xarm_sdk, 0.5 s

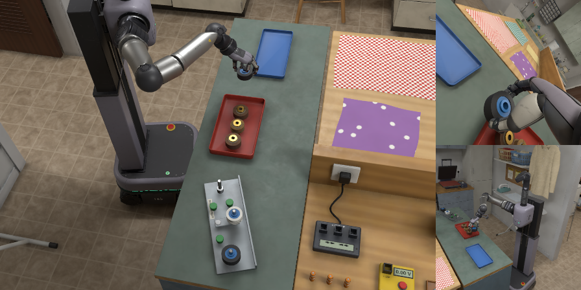R 476 -226 1027, 1 0 -100, 97 -25 1, 51, tips 13 6 105, 20 70 106, 5 71 105, -9 36 48. Base. Camera 471 -1575 2381, -6 60 -80, 100 0 -7
arm.set_servo_cartesian([475.9, -225.7, 1027.3, 179.5, -0.3, 75.3])
arm.set_gripper_position(543)
arm.move_thumb(12.5, 6.1, 104.6)
arm.move_index(19.6, 69.8, 105.6)
arm.move_middle(5.2, 70.6, 105.3)
arm.move_ring(-8.8, 35.9, 47.5)
base.move(0.0, 0.0, 0.0)

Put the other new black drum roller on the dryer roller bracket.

arm.set_servo_cartesian([459.8, -260.4, 1029.5, 180.0, -0.1, 73.8])
arm.set_gripper_position(383)
arm.move_thumb(13.3, 20.6, 103.6)
arm.move_index(18.9, 63.5, 105.3)
arm.move_middle(5.2, 62.1, 103.4)
arm.move_ring(-8.8, 35.9, 47.4)
base.move(0.1, 0.1, 0.0)
